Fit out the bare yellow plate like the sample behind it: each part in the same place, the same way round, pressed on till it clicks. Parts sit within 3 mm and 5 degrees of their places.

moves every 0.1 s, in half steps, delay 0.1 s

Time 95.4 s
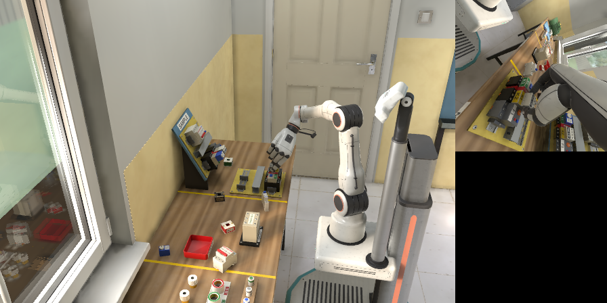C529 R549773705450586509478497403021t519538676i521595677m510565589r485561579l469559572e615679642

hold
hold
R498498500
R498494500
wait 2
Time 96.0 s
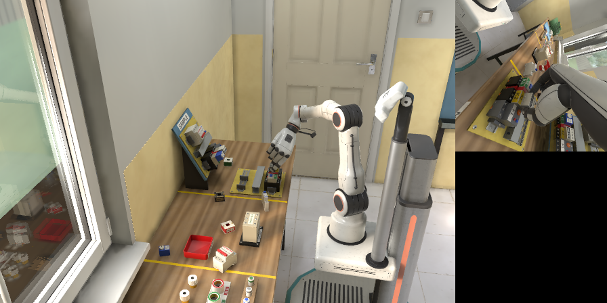C529 R549773705450586509478498402021t520538676i522595677m510565589r485561579l469559572e615679642

hold
R498498498t502521495i503479495
Rt499500500i500499500
R500500500t500499500i500501500
Rt500499500i500502500
Rt500499500i500502500
Rt500498500i500502500
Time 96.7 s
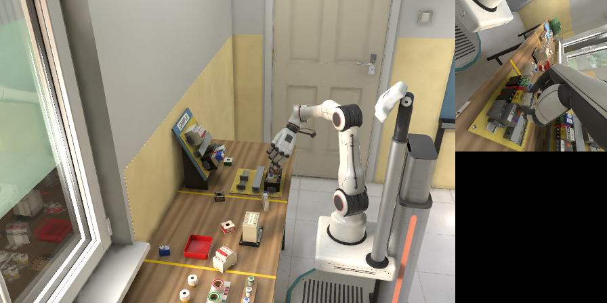C529 R549773705450586509478497402025t520535676i522598678m510565589r485561579l469559572e615679642

R500488498t501490500i500509500m500498506r500497504l501498504
R499474496502498500500t501486500i499514500m500497510r501496505l500498504
R497456488507496494500i499511500m499497511r500497510l501497508
R494448473510492492500m499500509r500499507l501499505
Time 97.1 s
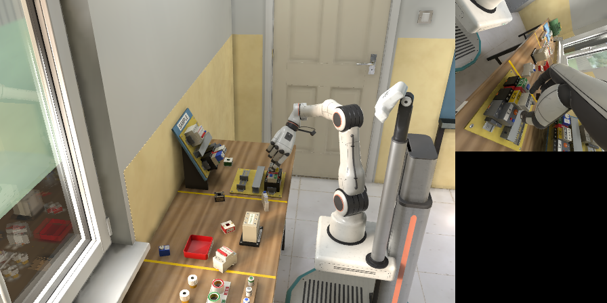C529 R549769705451586509479499402040t521524676i522609678m510562597r486558584l469557576e616679641

R487456433516486488500i500501500m499501506r500499505l501500505
R482476400519480483500m500501504r500500503l501500502
R478490382512478489500r500500503l500500502
R479498380501478496500r500500503l500500502
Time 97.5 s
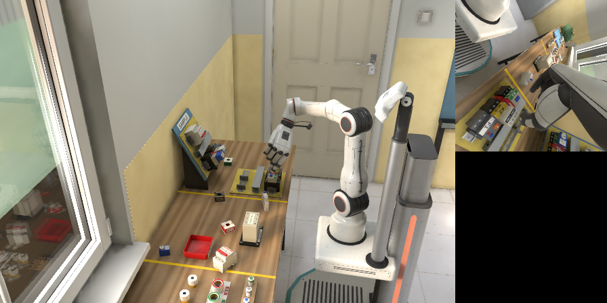C529 R546762689458589515491513401045t521521676i521611678m509562604r486557591l470556582e620676627

R480508384490478500500m500500501l500500502
R481516389484476502500
R485528415482480500500l501499501
R489538441481486498500l501499501
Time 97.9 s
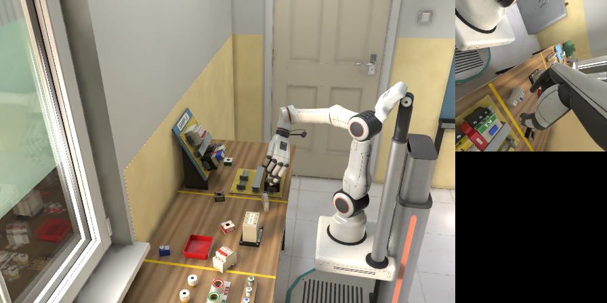C529 R542764664457590504508508401045t521521676i521612678m509562605r486557593l469556584e626676617

R493538471485492499500
R498534490
R500520498
hold
